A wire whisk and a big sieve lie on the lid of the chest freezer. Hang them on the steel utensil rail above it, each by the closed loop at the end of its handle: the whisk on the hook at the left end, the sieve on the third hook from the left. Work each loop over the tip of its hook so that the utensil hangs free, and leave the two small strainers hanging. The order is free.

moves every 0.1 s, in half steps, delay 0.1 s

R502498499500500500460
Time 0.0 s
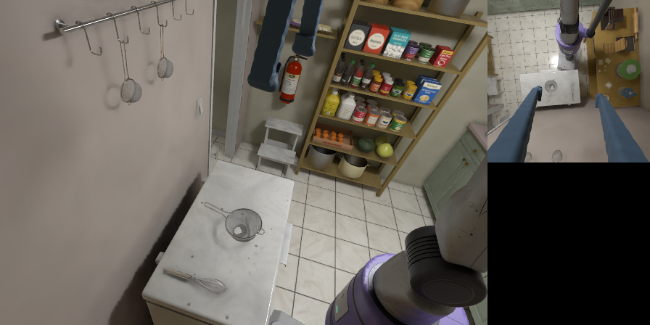C541 R523545367499600500454500411190e610496334

R497508499500500500460
R491526500500500500460
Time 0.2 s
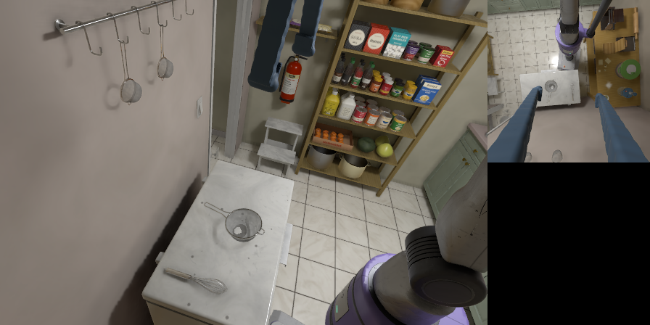C541 R523545367499600500454500411181e610496334

R483548502499498498460
R475568504499498498460
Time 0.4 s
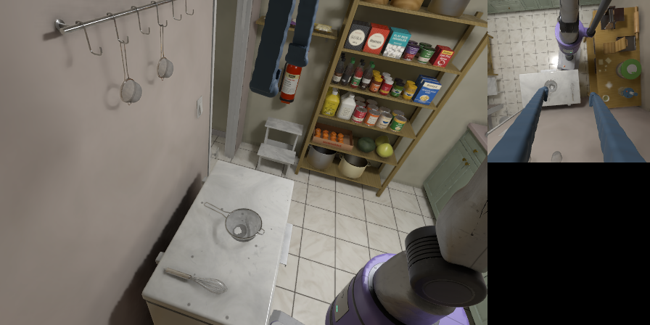C541 R522549367500600500454500411143e611496334

R469584505500498500460
R469592505500498500460
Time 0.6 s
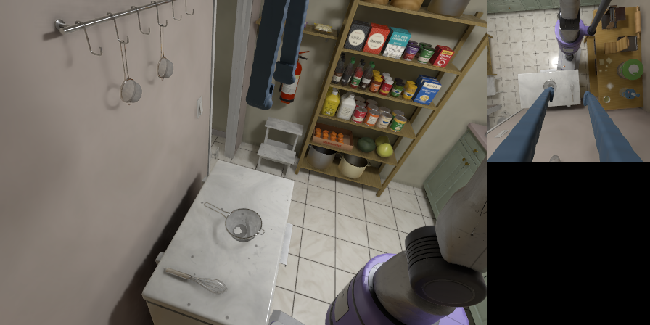C541 R519558368501600500455500411102e610496334

R470596504500498500460
R466598504501496502474
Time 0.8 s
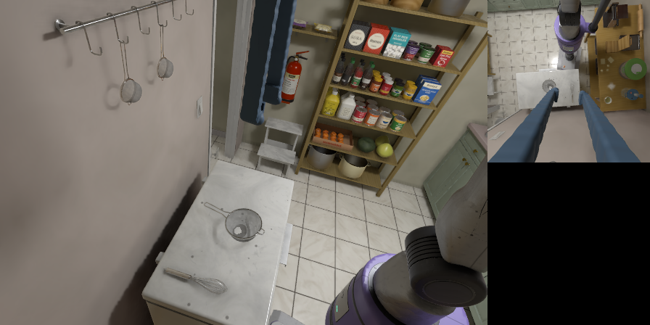C541 R515569369502600499456500410060e610496334

R466598504
R469598505499498503500
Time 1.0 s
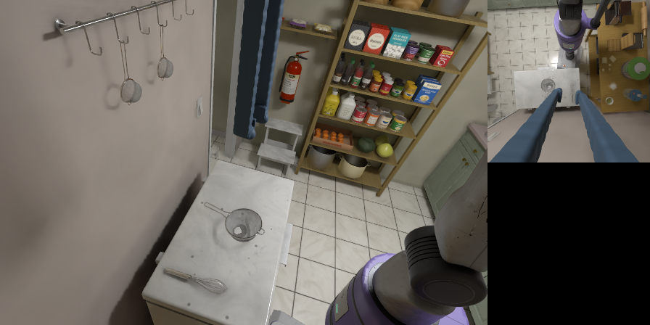C541 R511581369503600499457501410048e608496334

R469598505499498503500
R467600505501498502500
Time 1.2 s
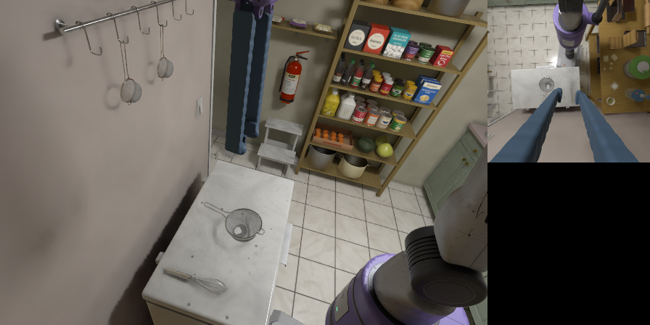C541 R507592370503600499458500409048e606496335

R468598503501496502500
R470600502
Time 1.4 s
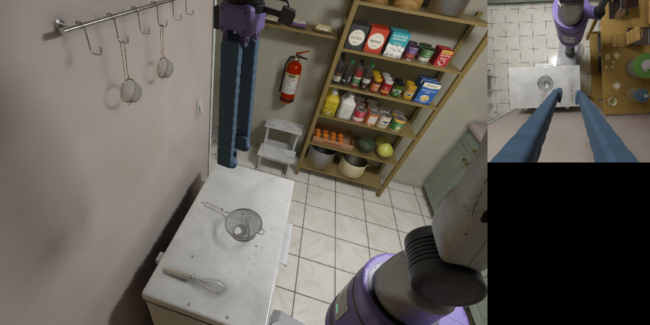C541 R503604370504600499458501409048e603497336

R470598504
R470598504501498502500
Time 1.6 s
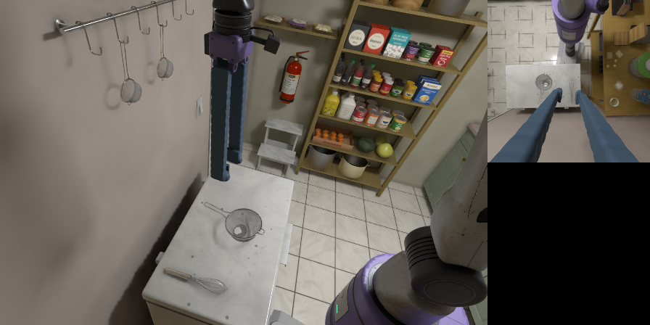C541 R500615371504600499459500409048e599498337

R470600502501496502500
R470598502
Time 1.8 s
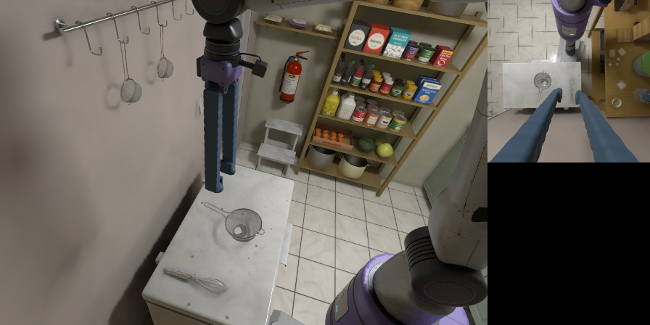C541 R496627371504600499460501408048e594500338

R470598504500498504500
R470598504500498504500
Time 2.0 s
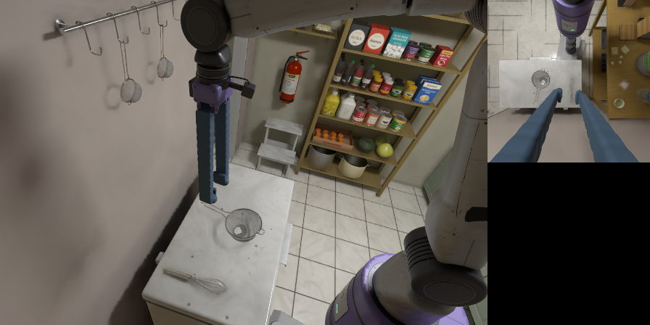C541 R493638372504600499461501408048e589502340

R472598503
R470598504501496502500
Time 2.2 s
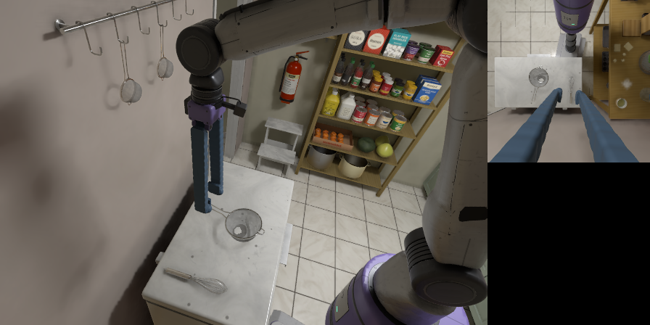C541 R489649372504600499462500408048e583504342

R472598503
R472600503500498504500
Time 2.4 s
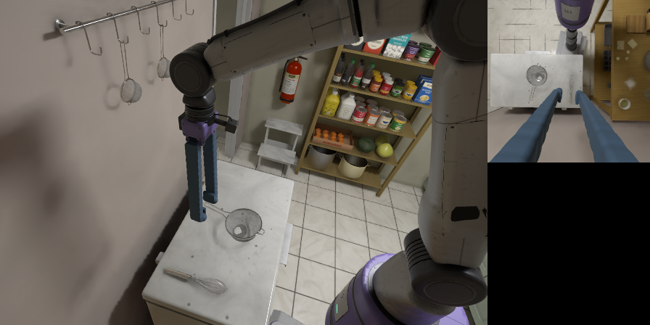C541 R486661373505600499463500407048e576508344

R472600503500498504500
R472598503502498504500
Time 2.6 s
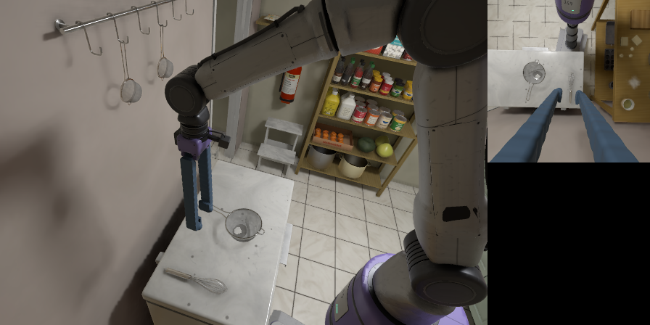C541 R483673373504600498464500407048e569511346

R472602503502498504500
R472600503500496504500
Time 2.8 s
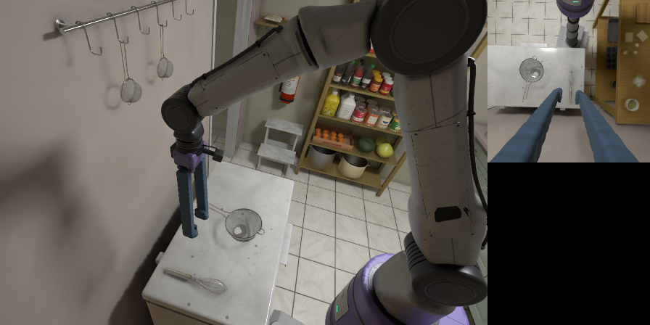C541 R479684373504600499465500406048e562516348

R475598504
R474600502503498505500
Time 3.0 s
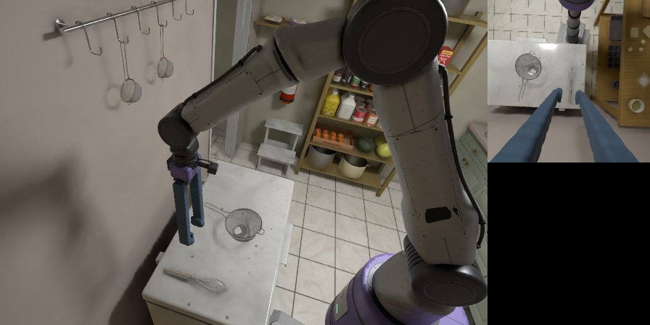C541 R476696374504600499466500406048e555521350

R473602500503498505500
R476600501
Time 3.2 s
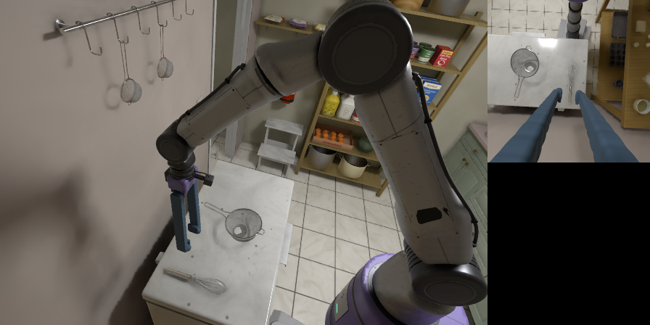C541 R473708374503600499467500406048e548527352

R477598503500498504500
R477600503500496504500
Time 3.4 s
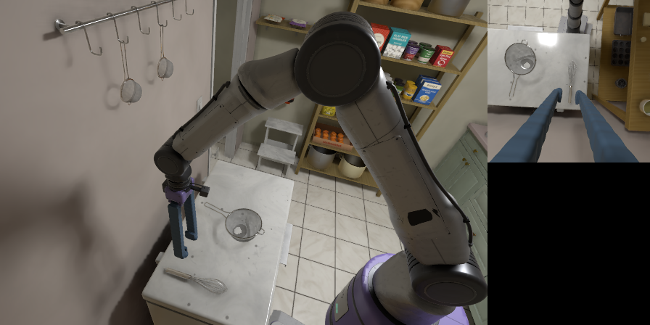C541 R470719375503600499467500406048e541533353

R478600500
R480602501503498505500
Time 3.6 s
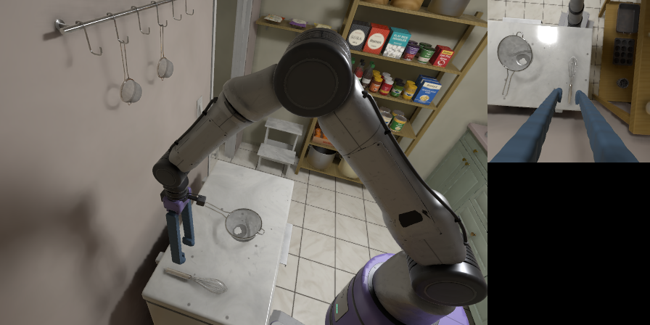C541 R467731375502600499469500405048e534541356

R487592500
R495576498
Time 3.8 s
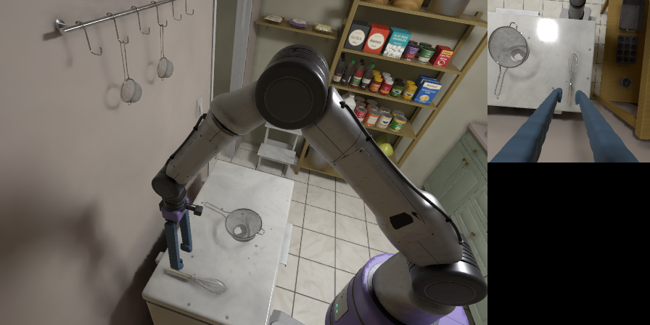C541 R465742375502600500469500405048e528548357

R500556500
R503536501
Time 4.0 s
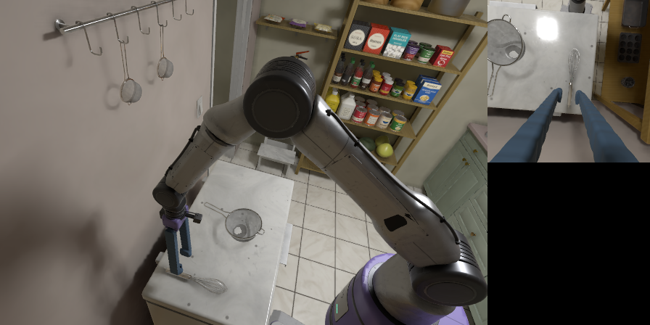C541 R465751375501600500469500405048e523555358

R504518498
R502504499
